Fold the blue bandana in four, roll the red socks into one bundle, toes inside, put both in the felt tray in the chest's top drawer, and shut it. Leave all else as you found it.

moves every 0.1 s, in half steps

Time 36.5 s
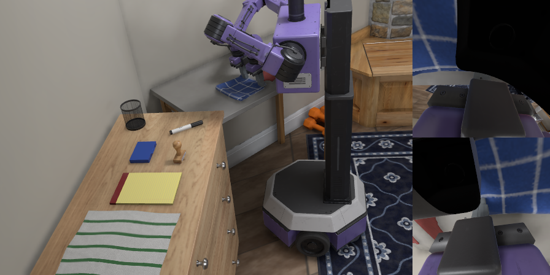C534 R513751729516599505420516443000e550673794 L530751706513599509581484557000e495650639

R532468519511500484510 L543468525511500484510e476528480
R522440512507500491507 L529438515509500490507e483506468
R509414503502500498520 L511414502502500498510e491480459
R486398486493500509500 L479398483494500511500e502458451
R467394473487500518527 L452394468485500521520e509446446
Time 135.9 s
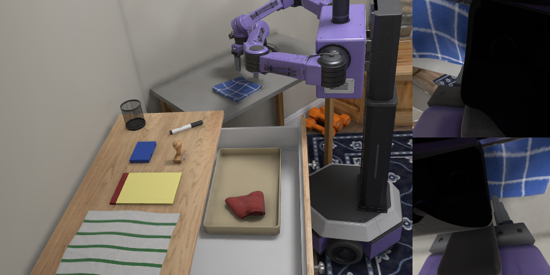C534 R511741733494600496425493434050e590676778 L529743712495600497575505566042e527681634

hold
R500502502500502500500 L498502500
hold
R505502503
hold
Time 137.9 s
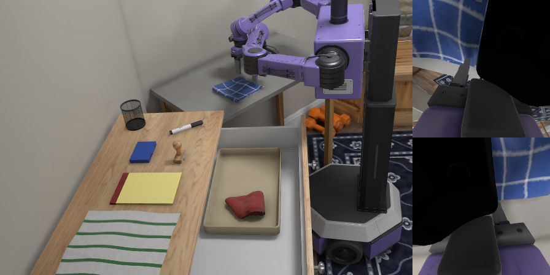C534 R510745733495600496423494436042e591677779 L528746710495600495574507567050e527682634

R494546491 L494542489
R497544496 L497540496
R502540500 L500538500
R504534501 L502534502
R500524500 L498524500
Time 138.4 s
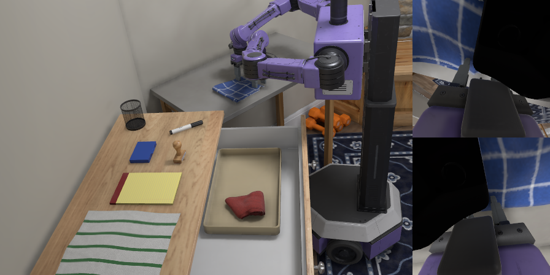C534 R509753731496600496422494437042e588680778 L527753708494600495573508567050e526686634

R495514497500500502489 L493514495500500500487
R491512493 L488512492
R487512492498500500488 L482510489498500500484
R487512492 L477510486498500500500
R486512490500500498490 L477510484500500500490
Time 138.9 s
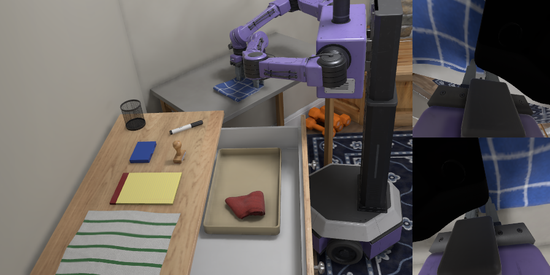C534 R508753730495600495422493437012e585680776 L526753707494600495573508568016e525686631

R484512489 L475510482500500498490
R484512489502500498494 L479510483502500498493
R486512490502500498494 L482510487502500498493e482510466
Le487512470
Re480506487 L491508495500500498500
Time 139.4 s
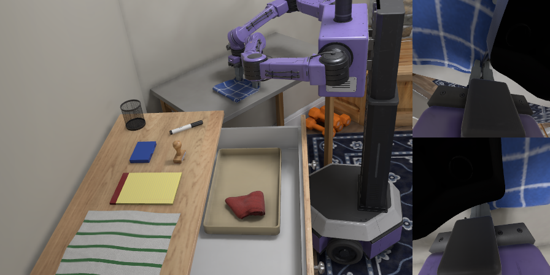C534 R505753729495600496422494437003e580680773 L523753705495600496573506568008e522687626

hold
hold
hold
hold
hold
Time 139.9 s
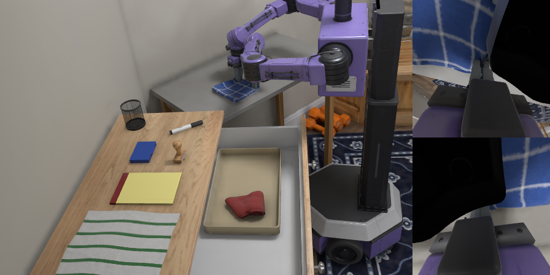C534 R505753728495600496422494437003e580681773 L523753704495600496573506568008e522688626

R495492497 L491490495498502500500
R486472490 L484472490498504500500
R477450484 L477450486500508500495
R474432480 L475436482500508500500e481466461
R472422476 L472426478500510500500
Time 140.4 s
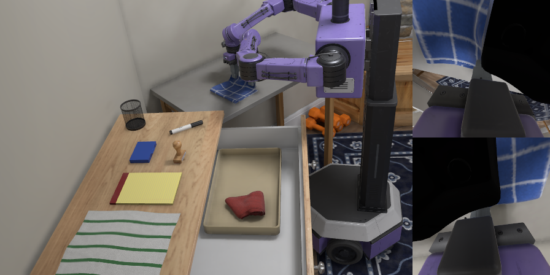C534 R501747725496600496422495437003e578678772 L518747702496600496576506565002e521683623

R469418475498502502500 L468424477498508500500
R463416474 L461420474498508502500e479466445
R459416470496504503500 L455418471496506503500
R449416462e414466411 L445418461496506503500
R437420452498504502500e408470398 L431422451496504503500
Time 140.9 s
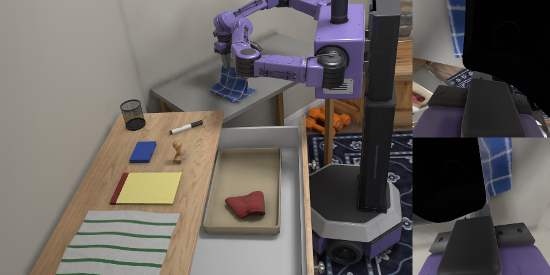C534 R491728718495600495421493439003e573670767 L508729694494600495579507561002e519675618

R428428443499502504500e406478388 L421432442496504503500
R423438440497502505500 L417440439497502505500
R421452438495502507500 L416454437495500507500
R421470440495500507500 L417468439495500507500e485500423
R423496440 L419492441e484522430
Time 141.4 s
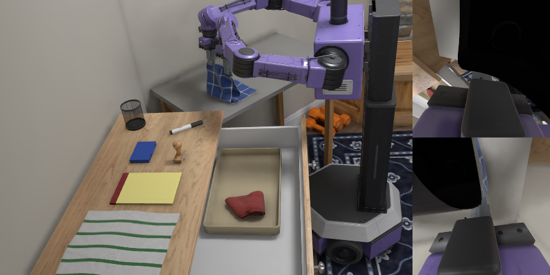C534 R474716705492599493421489440003e561666752 L491718681491599493579511560002e517668609

R428522443 L419516443e484538432
R443550451 L433544450e485550438
R467570459 L449562464e487556449
R492578465 L472568480e491560457
R509572468 L486560490
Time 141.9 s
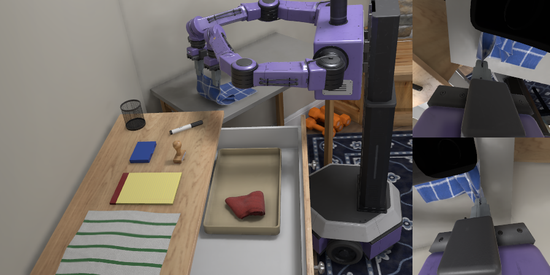C534 R460725698491599492418488444003e552671734 L479727672491599493579512560002e515675602

R519552470502488500500 L497542494
hold
R530520471
hold
R534514470
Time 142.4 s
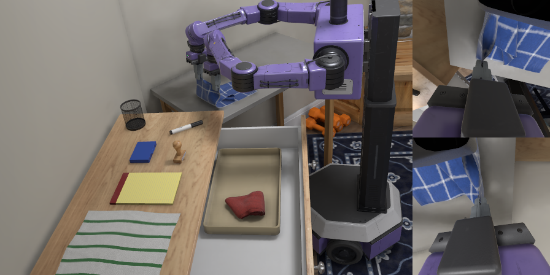C534 R459729698491599492418488444003e550673732 L478731671490599493579512560002e515678600

R533514468
L505502503
R535514466
R526518461499486504500 L498506500500502502500
R511526456490488516500 L487512492503504504500
R491538447481488530500 L470520481505506507500
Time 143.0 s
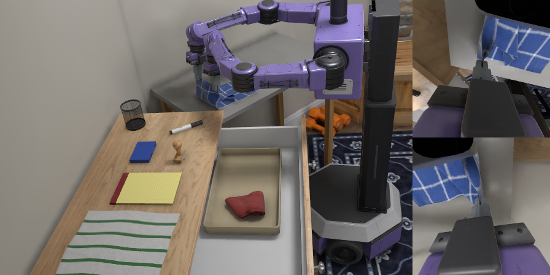C534 R458730698488599491418485444003e551674733 L477732671489599493580513559002e515678600

R476546439474490541500 L459526470508506511500
R469550434471492545500 L452532468508506511500
R469552436471492543500 L454538469506506511500e501548447
R472550444474494539500 L459542472502506510500
R476552455477496532500 L463546476
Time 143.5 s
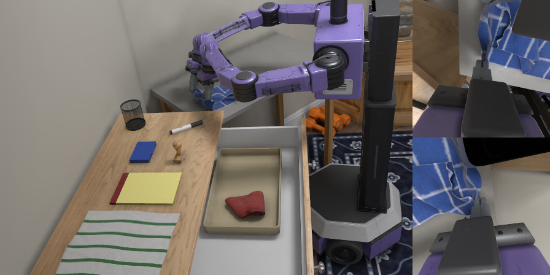C534 R449738688462588473429453448003e553680740 L468738664483598498581515556002e514684592

R479550461481496530500e482564440 L466546479499502506500
R480550467482496527500 L468548479499500504500
R483548468484496525500 L470544481497500505500
R486542474485498521500 L475540484497500505500
R492530479489498516500 L482528489
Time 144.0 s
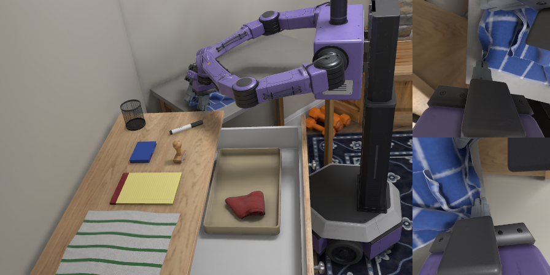C534 R442748681448576462439435454003e553690739 L460748659479598497581519555002e515689591

R500516488
R509506490 L500508498
L504502501
hold
hold
hold
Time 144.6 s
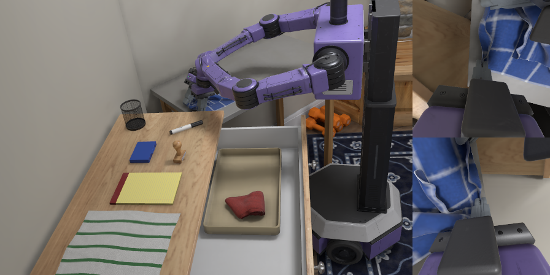C534 R440750681444573460441431457003e553693738 L459750658478598497581520555002e515690591

R510492486497500505500 L496504499498502502500
R505484483495502507518 L487508492497502507518
R501474480490502512500 L475508484494502511500
R501464480490500514523 L466504477490500516513
R510450488 L466490477489500518500e502508488
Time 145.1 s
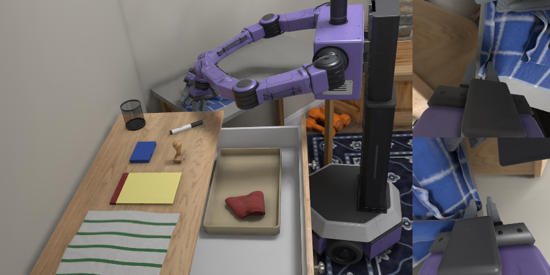C534 R439747679440567458445426462026e553692738 L454751656472596493580527553026e515690591

R522436500499498504500 L473478482490500516500e500506490
R546424519507500491500 L488460492e500498488
R566418531516500477505 L502446500500500500503e500490486
R590422544525500465500 L516440511505500491500
R610432552532500458503e496430490 L525442518506500485500
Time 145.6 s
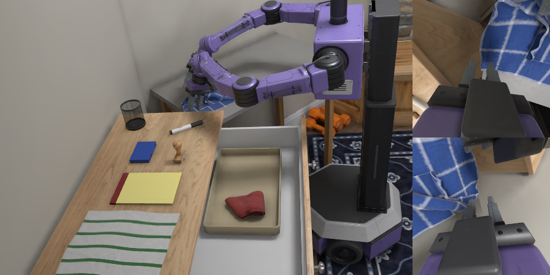C534 R448731685447577464437436457034e556680747 L452742654469595492579530553029e515687590

R636464558534498452500 L535456529507498481500
R653496564536498447500 L541468538508498476504
R663522566536498447500 L544484547510498472500
R661536566534500450503 L543492554510498472500
R648548562531500454500e496478488 L538502558508498474500e500516538
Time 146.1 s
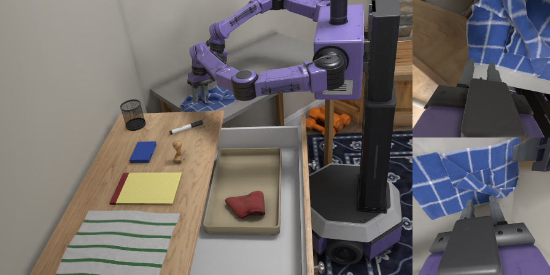C534 R478731696476596484421472445037e564668757 L459737662486599497582513555033e514683595

R637558554526500461500e491492485 L533508563507500479505e506520550
R624566548523500466500e485502484 L527516566503500481500e506524558
R611566542520500472503e483504481 L523518565503500483500
R591558533514500477500 L521518555502500488500
R569544525511500484500 L517514540501500492500
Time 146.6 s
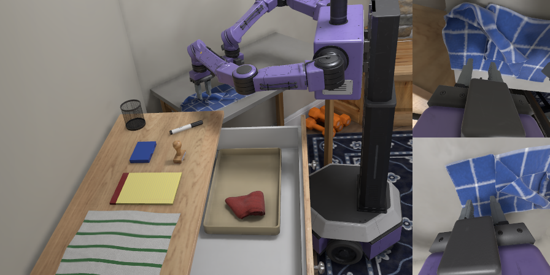C534 R498742704495600497418494443040e569666762 L464740674498600500583502555038e516685608

R541528517 L510506525
R522512510 L506500511500500498503
R509504507502500498500
hold
hold
hold
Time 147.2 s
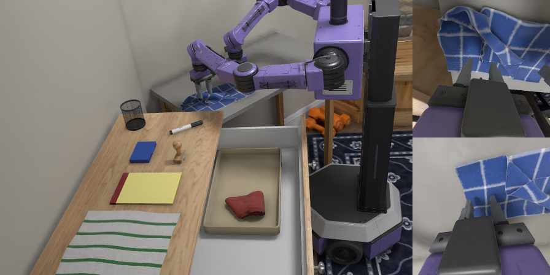C534 R503744705499600500418499443040e570666763 L465740677500600500583500555041e517685612

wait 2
R501516508 L500520500500500500497
R500530510500502498500 L498540500500498500495
R500542510 L496556501
R500544510 L496558501500498502500
R501542508 L500552500
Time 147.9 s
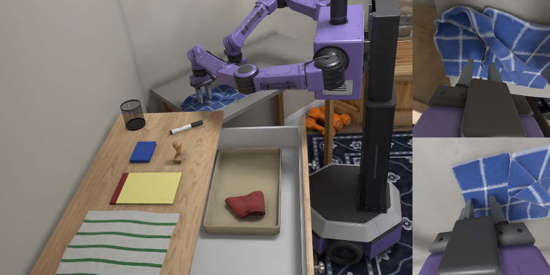C534 R503749706500600500417500444040e569668762 L463746677500600500583500556036e517688613

R503538508 L504542501
R503526506 L509528503
L511514506500500500491
L513506508
L513502508500500500492
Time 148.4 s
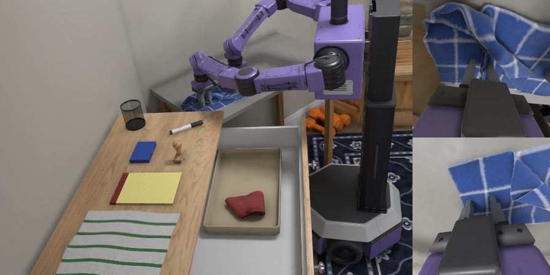C534 R503753706500600500417500444040e568670762 L464753677500600500583500556027e518691614

L513502508e499516492
L513500508500500500491
L513500508
L513500508500500500495
hold
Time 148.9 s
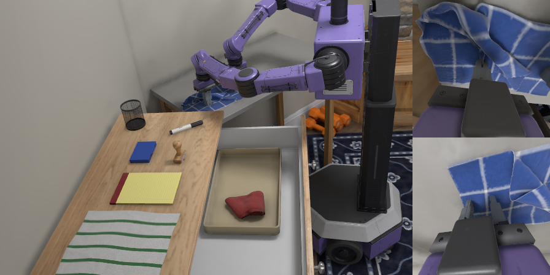C534 R503753706501600500417500444040e568670762 L466753678499600500583500556002e518692613

L507500505
hold
hold
R514510510 L510488498
R527510514e481510481 L519476493
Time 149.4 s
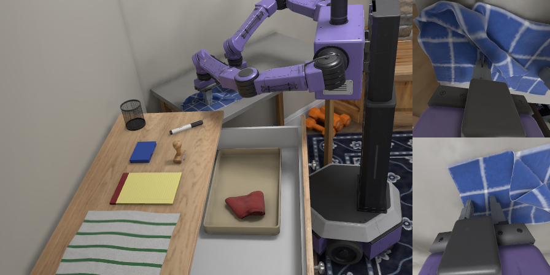C534 R503753706500600500417500444039e568670762 L467752679499600500583500556002e518691613

R542510521 L528466487
R553510528 L533468480
R562510532 L536474476
R564510534500498500500 L538484473500498498500
R564510534 L538492471e493506434
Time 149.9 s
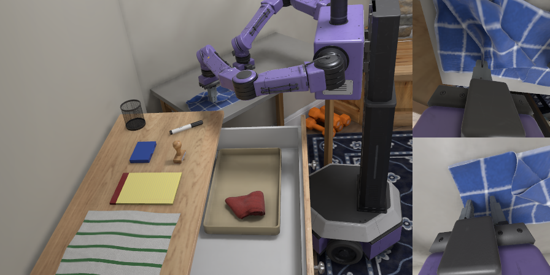C534 R513753710500600500417500444039e575670768 L474746674499600501582500557002e515688604

R564510534 L538498471e496514438
R564510534 L538506473
R564510534 L538510475
R564510532e507504505 L539514479
R560510531e505502503 L540516483498498500500
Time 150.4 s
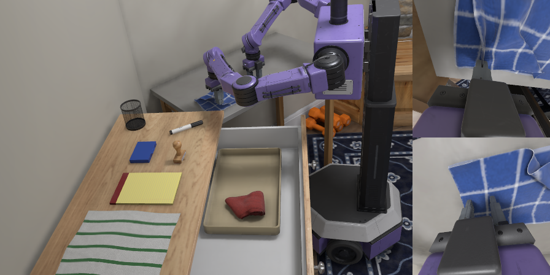C534 R525753716500600500418500443039e585669775 L481748668500600501582500557002e515689595

R558510531500498500500e505502503 L539516491
R554510530 L540518495
R549510528 L536518498
R545510525 L532516499500500498500
R534510519 L522510500
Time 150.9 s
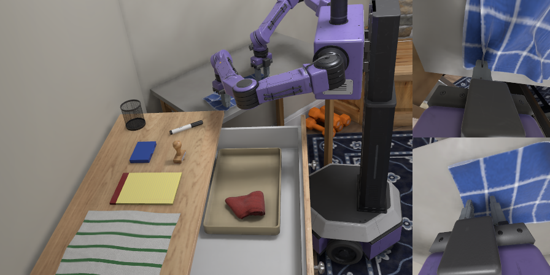C534 R533753719500600500418500442039e595671780 L487751667499600500582501558002e515690591

L515506504
hold
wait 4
L500500502
L498500500
hold
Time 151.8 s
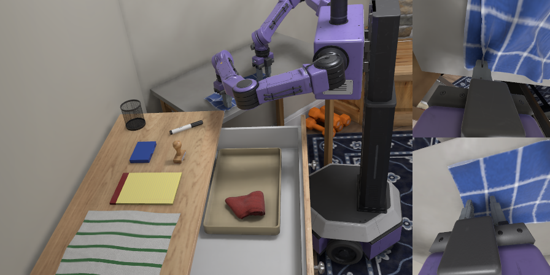C534 R535753720500600500418500442039e597671780 L489751667500600500582500557002e515690590

L500500500
hold
hold
hold
L501502504
L496504501
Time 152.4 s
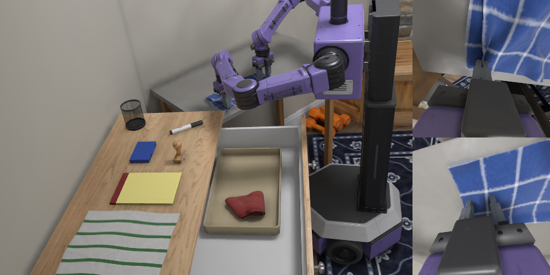C534 R535753720500600500418500442039e597671780 L488751666500600500582500558002e515690590

L491504497
L489506496e504518475
R503506508 L487506494e504518475
R497490505 L487502496500502500500e504520477
R488470498 L487496496500502498515e504514477
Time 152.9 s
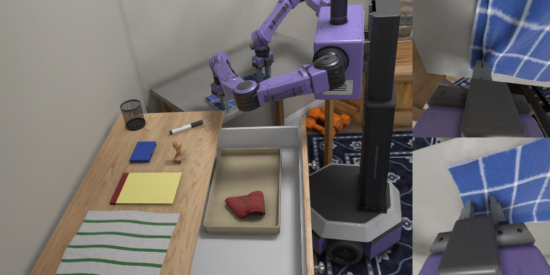C534 R535752720500600500418500442040e597671780 L485752665500600500582500557004e515691589

R466450490500502500500 L489492498502502498500e504508475
R445440477 L493490495502502498515e502506477
R411444464500504500500 L496486499502502498500
R382454451 L498484500500502498505
R362462442e343474384 L499484504500502498500
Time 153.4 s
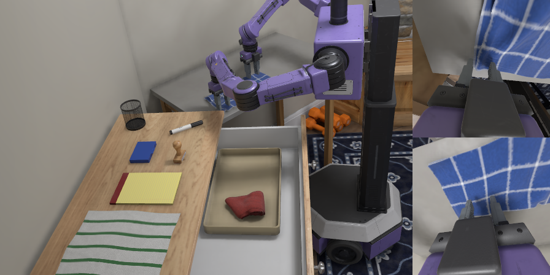C534 R518741714501600500417501444040e586665774 L484749664502600501583498556037e515690589

R355468435500502500503e344486368 L501484504500502498505
R357480435500502500500e353504358 L500486502
R363496434502502500500e360520345 L502488502
R372514436502502500500 L502490502502502500500
R378528437502502498500 L502492502502502500503
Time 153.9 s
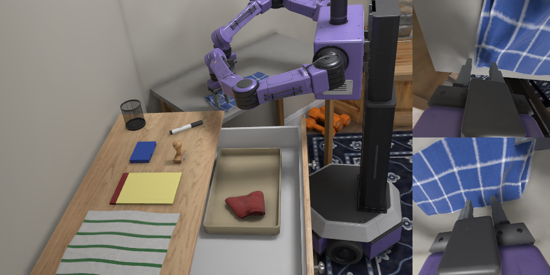C534 R489739700502600501416503445043e563665754 L483747664502600502583497555045e515689589

R394536437502498498500 L502494502
R415540429503494495500 L502494502
R442538431503490495500 L503496504500500498500
R466532441501490496500
R491524461 L503498504
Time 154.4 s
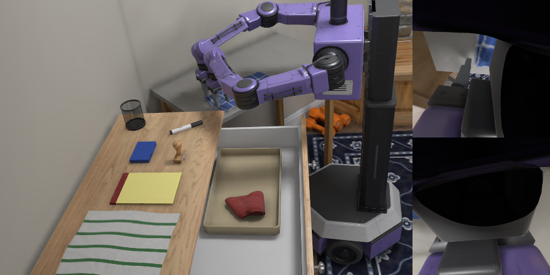C534 R470744688506600502417506444043e549674727 L483746664503600502584496555045e515688589

R516518473 L503498504
R531516479502488498500 L505496503
hold
hold
hold
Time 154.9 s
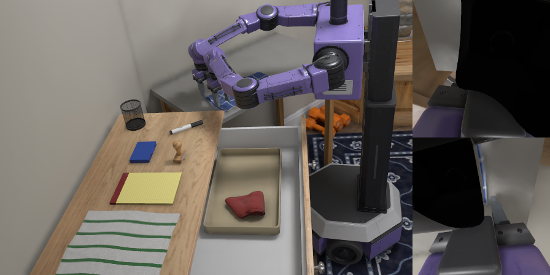C534 R468744688504600502416505446043e548676723 L483745664503600502584496555045e515688589

hold
hold
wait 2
R549520465
R548522461
R550522461 L504500501
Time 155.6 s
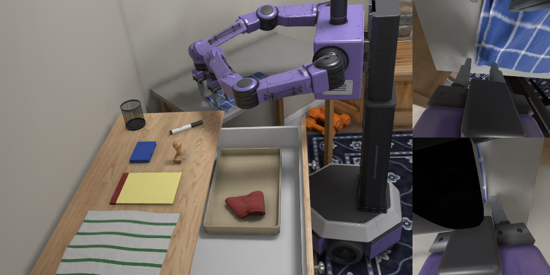C534 R468744688504600502416505446043e548676722 L483745664503600502584496555045e515688589

hold
hold
L502500502
hold
hold
R546534472502486498500 L500512502502500502500
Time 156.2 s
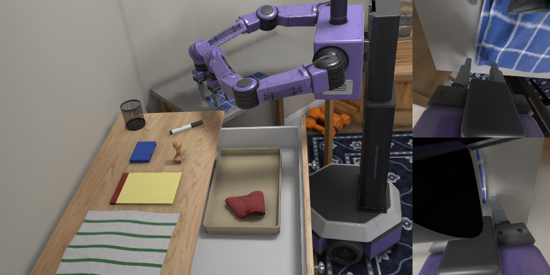C534 R468744688504600502416505446043e548676722 L483745664503600502584496555045e515688588

R543548477504486499500 L498526502504502501500
R543560477504486501500 L498536502
R540560475 L498540502e507536481
R542556473 L500538502e507536483
R542550475 L505534503
